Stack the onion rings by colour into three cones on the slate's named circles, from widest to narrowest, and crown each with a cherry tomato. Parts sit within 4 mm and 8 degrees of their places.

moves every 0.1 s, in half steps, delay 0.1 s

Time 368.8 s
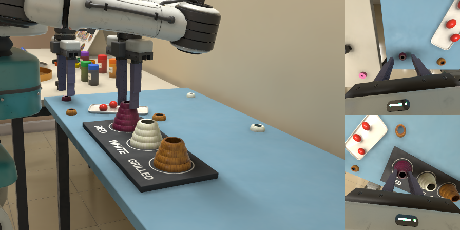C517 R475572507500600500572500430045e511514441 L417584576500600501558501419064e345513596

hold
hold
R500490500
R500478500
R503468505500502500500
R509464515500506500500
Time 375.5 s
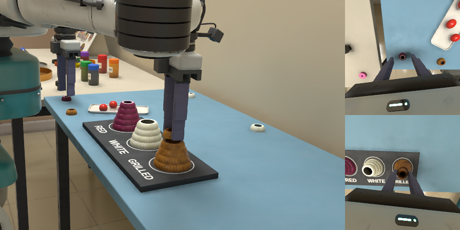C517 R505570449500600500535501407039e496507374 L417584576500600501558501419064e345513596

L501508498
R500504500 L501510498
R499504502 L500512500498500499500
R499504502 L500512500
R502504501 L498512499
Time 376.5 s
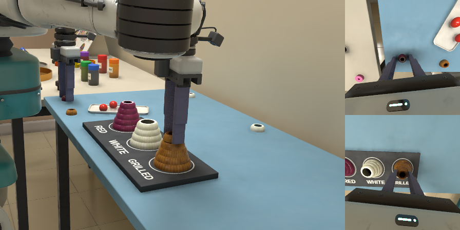C517 R505572449500600500535500406039e496507374 L417589576500600500558500419047e345515596

hold
hold
R500500500498500499518 L500500500500500500482
hold
hold
hold
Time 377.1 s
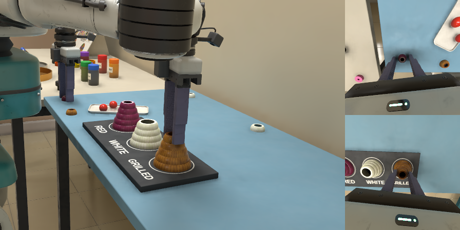C517 R505573449500600500535500406040e496508375 L417589576500600500558500419047e345515596

hold
R500490500 L500488500
R500480500 L500474500
R505472505501500498500 L504464493
R512470516 L512460487500502500500
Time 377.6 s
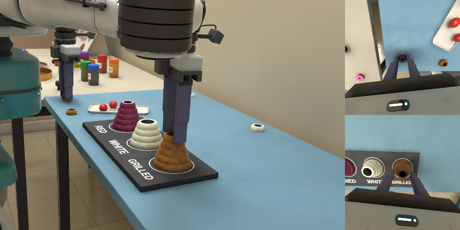C517 R505571449500600500535500406057e496507375 L417587576500600500558500419030e345514596

R525470531503498497500 L524462471500504500500
R539472548503496495500 L536462456500506500500
R552478561502494494500 L548464442500508500500
R560486572502494492500e540498566 L557466434500508500500
R563496576502496492500e536500569 L560466431500506500500e605498503
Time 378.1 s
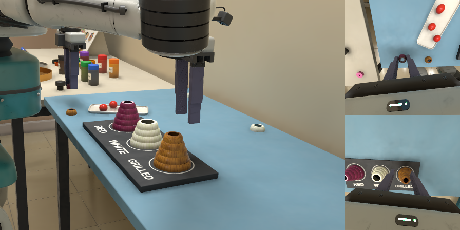C517 R512563457503600501537500407057e503508385 L424577568500600500555500417030e358515598

R563504575504496493500 L558466430500506500500
R561514574504494493500 L558470430500508500500
R561520574504496493500 L556474428498508499500
R563524576504496493500 L558474428498506499500e598474474
R563528576504496491500 L558476430500506500500e593462471
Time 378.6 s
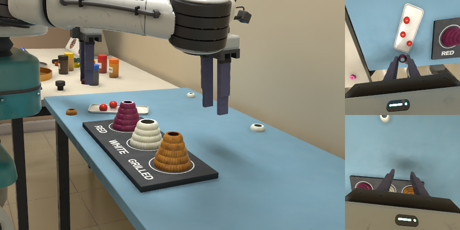C517 R531564480509600504542500409057e511509404 L441567547500600500549500413030e387514596

R563532575504494491500 L558480430500508500500
R563534575504494493500 L558484430498508499500
R563534576504496493500 L558488430499506498500
R563534576504496491500e497506574 L558492430499506498500
R563534575504496491500e493504581 L558498430499508498500
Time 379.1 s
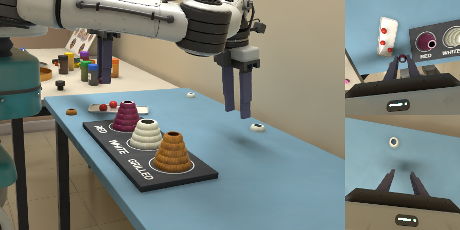C517 R546572499514599507546500411057e514513425 L456562530499600500544501410030e412508585

R563532575504494491500e486506583 L558506430499508498500
R558532569506494491500 L552512437500506500500
R552528561506496491500 L545516446500506500500
R538524543504496493500 L533518459499506498500
R524518527 L521518475499504498500
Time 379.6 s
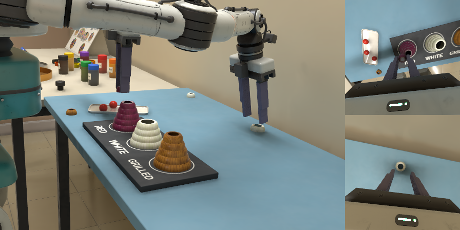C517 R562580519520597511550500413057e509514449 L471563511499600501538501407030e428508569

R513512514 L511512488
hold
hold
R502500499501500498500
hold
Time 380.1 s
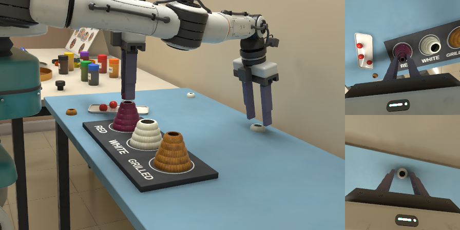C517 R567583524522597513551500414057e507515455 L475566506500600500535500406030e430509566

R500502500
R498504499 L500502500
R500508500 L498504499
R502510501 L498504499
R499510502502500501500 L500504500
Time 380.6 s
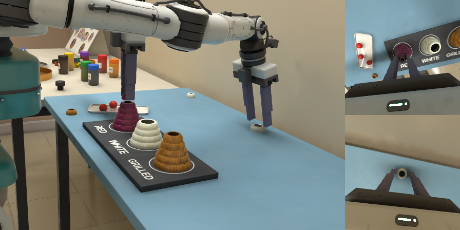C517 R567584524523597513551499414057e507515455 L475567506500600500535500406030e430509566

R499510502 L500506500
R500510500 L500506500
R500510500 L500506500
R500510500
R500510500 L500504500
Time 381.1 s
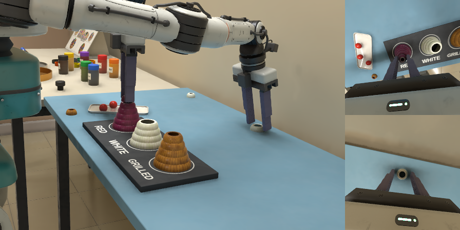C517 R567587524522597513551500414057e507517455 L475568506500600500535500406030e430510566

R500508500 L500504500
hold
hold
hold
R500500500500500500481 L500500500500500500517
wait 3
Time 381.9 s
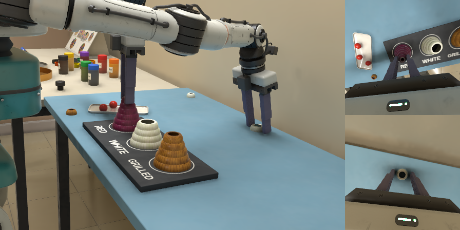C517 R567589524522597513551500414057e506518455 L475569506500600500535500406030e430511566

hold
hold
R500494500 L500496500
R500480500 L500486500
R497468497 L501476502501500498500
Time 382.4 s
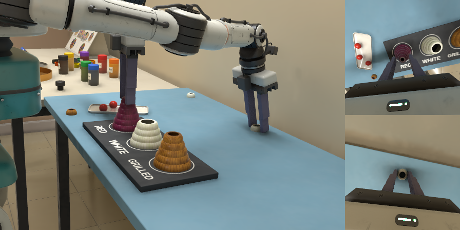C517 R567589524522597513551500414039e506517455 L475569506500600500535500406047e430510566

R489464493500502500500 L507472512
R480464489500504500500 L513470528501498496500
R466464479500508500500 L524470550504496493500
R450468468500510500500e521490435 L532474568505496489500
R438470461499510502500e518486430 L538480582505496489500
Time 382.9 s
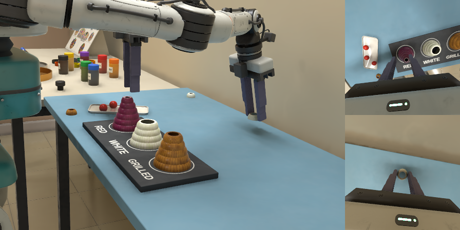C517 R562579521523596513548500412039e510515447 L478561513504600501537500407047e428506569

R430472459499510502500 L544490592505496489500
R430476459499510502500 L545500595505496489500e470492534
R430478459499512502500 L543508594505496489500
R431478457498512501500 L544514592505496489500
R431480457498510501500 L544520592505496489500
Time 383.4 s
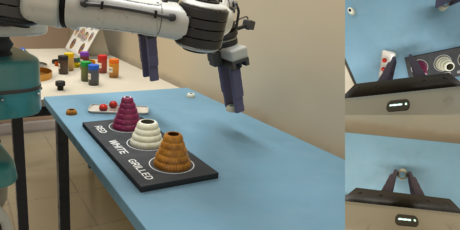C517 R544571510525596511539500408039e514512429 L489559537514599506540500408047e420504577

R430482459499510502500 L543524594505496487500
R430484459499510504500 L543526594507496487500
R430486459499510504500e499490471 L543528594507494489500
R430488459499512502500 L546532593505494489500
R431490457498512501500 L546532593505496487500e497512503
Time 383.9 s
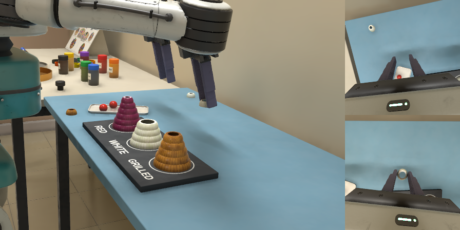C517 R525566499525596508530500405039e514511419 L501566563523597512544500410047e416508582

R430494459498510501500 L544532592507496487500e500508500
R430498459499510502500 L544532592507496487500
R430502459499510502500 L546532591505496487500
R431506457499510502500 L546530591505496489500
R434512460499512502500e498500493 L545528588507496489500
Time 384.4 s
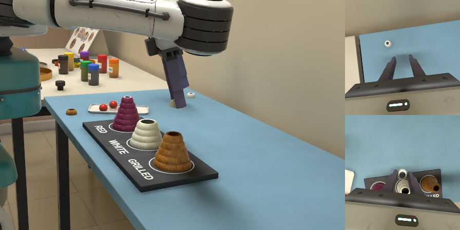C517 R506564487526596506520500402039e513511413 L514575589532593517548500412047e417512580

R441516464499512502500e501484496 L541526579507496487500
R452518471498510501500e504488499 L533522563507496487500
R468518481498506501500 L522520541504496491500
R480514491499504502500 L517510523
hold
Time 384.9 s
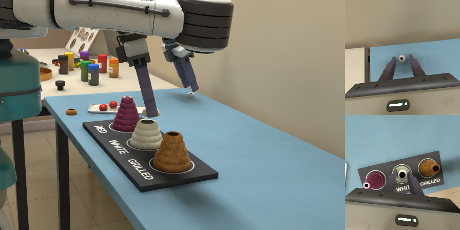C517 R492568478527596503511500401039e513510412 L523582609540589523551500414047e424516573

R498502499499500502500 L504500501502500499500
hold
hold
L500502500
R500502500 L500506500
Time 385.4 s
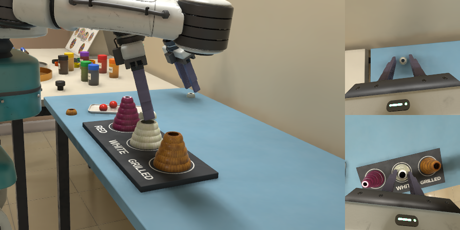C517 R491569478526597502510500401039e513511412 L523582610541588524551500414047e425517572

R500504500 L498510499
R500504500 L498510499
R500504500 L498510499
R500504500 L500512500
R500504500 L500512500
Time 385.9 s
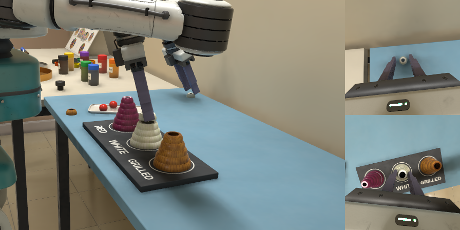C517 R491570478526597502510500401039e513511412 L523584610541588524551500414047e424518572

R500504500 L501510498
R500504500 L500510500
R500504500 L500508500
L500506500
hold
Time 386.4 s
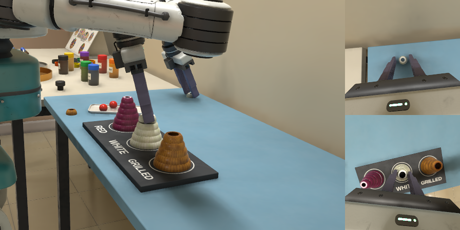C517 R491571478526597502510500401039e513512412 L523588610540588524551500414047e425519571

hold
hold
R500500500500500500516 L500500500500500500481
hold
hold
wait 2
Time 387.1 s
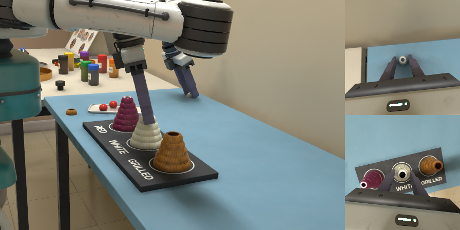C517 R491571478526597502510500401055e513512412 L523588610541588524551500414033e425519571

hold
R500496500 L500494500
R500488500 L500480500
R501480498 L501468496
R504474493499498502500 L497462487500502500500e487478519
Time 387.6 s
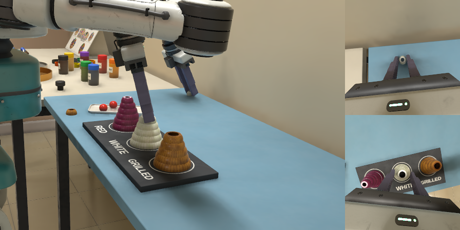C517 R491570478526597502510500401055e513511412 L523585610541588524551500414029e424518571

R511474482499496504500 L491462471498506499500
R520476470500492506500 L487464447498512499500
R529478460500490508500 L482468427499514502500
R536480451498490508500 L478470411499514502500
R537484448498490508500 L476472403500514500500
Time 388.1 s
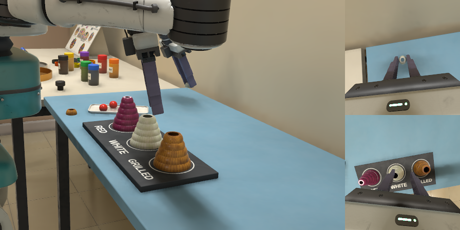C517 R495563471521598503515500401055e510507401 L521576599542588521544500410029e417514580

R537488446498490508500 L475474400500514500500e478486519
R538494444497490510500 L475476398499514502500e487484511
R539496444497490510500 L477476399498516501500e492488506
R539498446496490507500 L477478399498516501500
R537500446496490507500 L477480399499514502500
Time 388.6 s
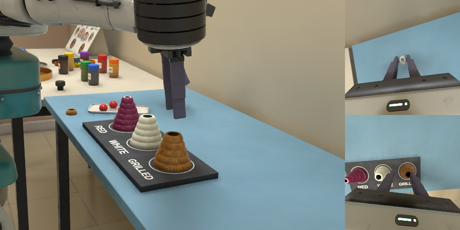C517 R507560455511599504526501403055e500505380 L513568569545588515531500405029e412511584

R539500446496490507500 L477480399500514500500
R539502446498490508500 L476480401498514499500
R537502448496490507500 L475482400498514501500e521488485
R533502453496490507500 L477484399499514502500e526486480
R527504462497490505500 L476486401499514502500e526492478
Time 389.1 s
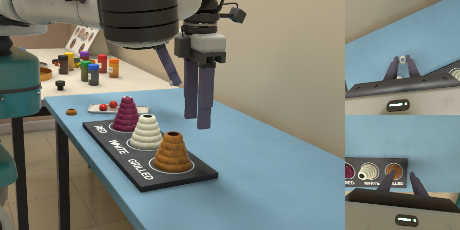C517 R517561440503600501535500406055e492504369 L507563541547588508518500402029e415509582

R517504474497494503500 L476488401500516500500e527492476
R510502486497496503500 L476488401500516500500
L475492400499514502500
R502500499500500500500 L475496400498514501500
R500500500 L477498399498514499500
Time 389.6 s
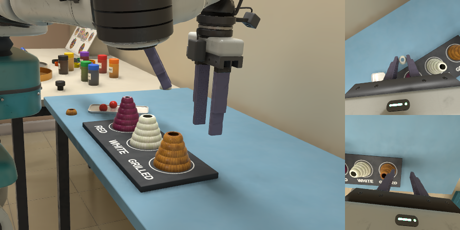C517 R520561435500600500540500408055e490504368 L500560514547588502504500400029e424507574

L476502401500514500500
L476508401500516500500
L476512403498516499500e533502447
L477514413498514499500e527502451
L483516431500512500500
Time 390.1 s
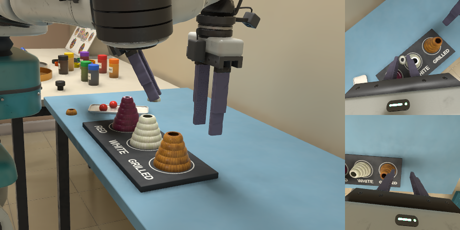C517 R520561435500600500539500408055e490504367 L493561486547588495490500400029e433508561

L489520454500510500500
L495514474
L499506489
L499502498499502502500
hold
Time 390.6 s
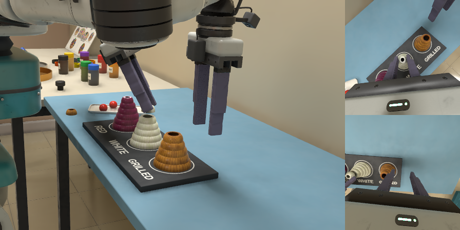C517 R520561435500600500539500408055e490504368 L491565477547588493484500401029e437509554

hold
hold
L500506500
L500510500501500498500
L502510501
L500508500
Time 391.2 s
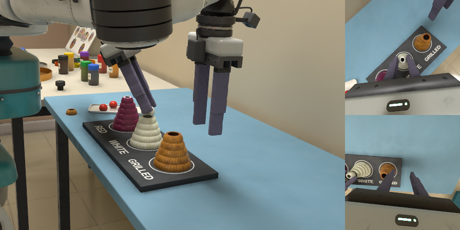C517 R520561435500600500539500408055e490504367 L491566477546588492484500401029e437510554

L500508500
L500506500
hold
hold
R500500500500500500492 L500500500500500500516
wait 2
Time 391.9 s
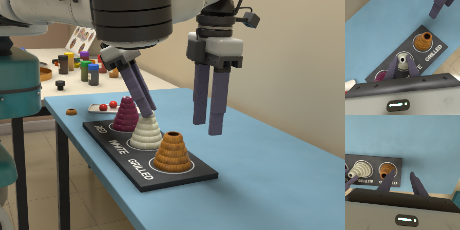C517 R520561435500600500539500408055e490504367 L491568477547588492484500401029e437511554

hold
hold
hold
L500498500
R500498500 L500490500
R500496500500498500500 L500480500
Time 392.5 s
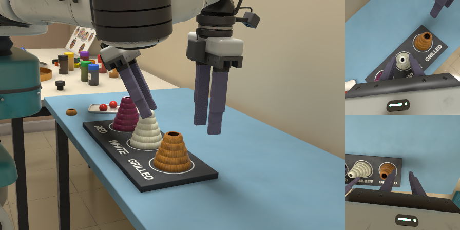C517 R520561435500600500539500408047e490504367 L491568477547588492484500401045e437511554

R494494507500494500500 L494474507499498502500
R488492515500490500500 L487470517501494504500
R475490531500490500500 L476470537501488504500
R461490546500490500500 L461472554500484506500
R447490559500490500500 L449478569499482510500e475480547
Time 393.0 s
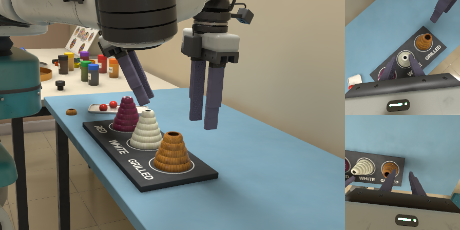C517 R518560438500600500544500410047e492504369 L489561480545589494487500401045e436508557

R441490567500490500500e541502548 L442484580501480511500e466484557
R438490571500490500500e545496557 L441490584501480511500
R438490572500490500500e547496566 L438496585499480510500
R438492572499490502500e548498577 L438500585499482510500
R437490574501490502500 L438502585499482510500
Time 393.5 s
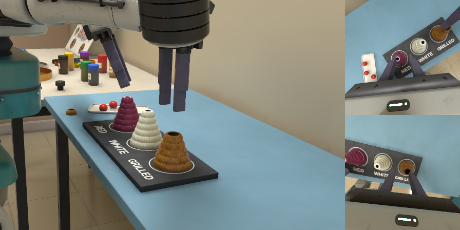C517 R503557455501600500552499415047e503504384 L475556500538592501505499400045e425505572

R438492572502490501500 L438506585499480512500
R438494571500490500500 L439508583499480512500
R438496572499490502500 L441508584499480510500
R438498572501490502500 L441510584499480510500
R438500572502490501500 L439512583499482510500
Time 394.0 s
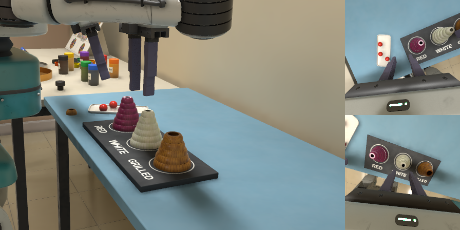C517 R486555475501600499560499420047e513503410 L458557524529595506523499403045e406507589

R438502571502490501500 L439512583497482510500
R438506572502490501500 L438512585497480510500e394498532
R438512572500490500500 L439514583497480510500
R438518572500490500500 L441514584497482510500
R438522572502490501500 L441514584496482509500
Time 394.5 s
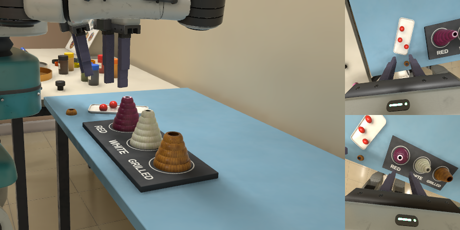C517 R467556497501600499568499427047e513503440 L439561549519598508542499409045e377508599

R440532571502490501500 L439514583496480509500
R440540571502490501500e465510580 L439514583496480509500
R438546572501490502500 L441512584496482509500
R438550572502490501500 L439512583496482509500
R438554571502490501500 L439514583496480507500
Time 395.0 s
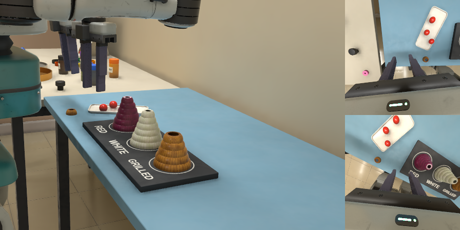C517 R451564515501600499574499433047e503506465 L424564570510599506556499417045e347507597

R438554571502490501500 L441512584496480507500
R445550566502490501500 L445510576496482507500
R451546560502490501500 L452510566494482507500
R466540543502492501500 L464508549497484505500
R479532525502494501500 L479506532499490504500
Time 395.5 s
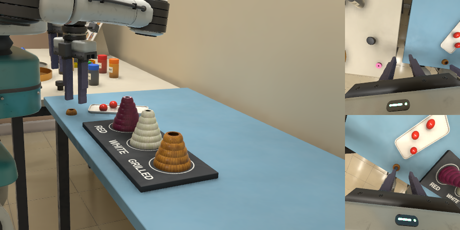C517 R434580535501600499581499441047e486513483 L406568594502600501571499430045e330504591

R491518512 L490502514499494502500
L497500503499498502500
hold
R502500501
hold
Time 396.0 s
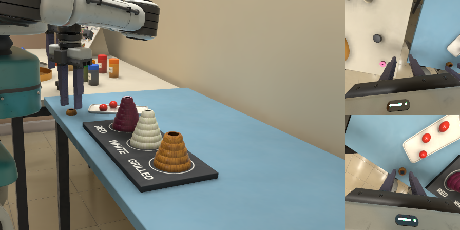C517 R430584539500600500582499443047e483515485 L403569598500600500575500434045e329504590

hold
R500502500
R500506500
R500510500
R500512500
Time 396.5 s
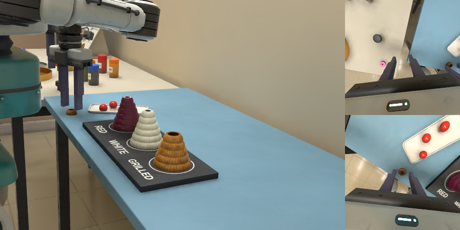C517 R431585539500600500582500443047e483516485 L404569598500600500575500434045e329504590

R499510502502498501500
R499510502
R500512500500500500500
R500512500
R500510500
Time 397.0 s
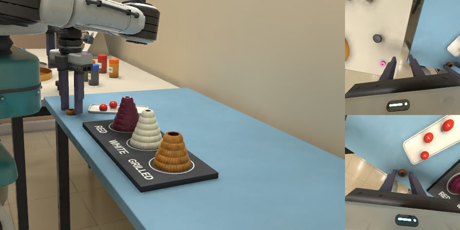C517 R431588539500600500583500444047e483517485 L404569598500600500575500434045e329504590

hold
R500502500
hold
hold
hold
R500500500500500500482 L500500500500500500490
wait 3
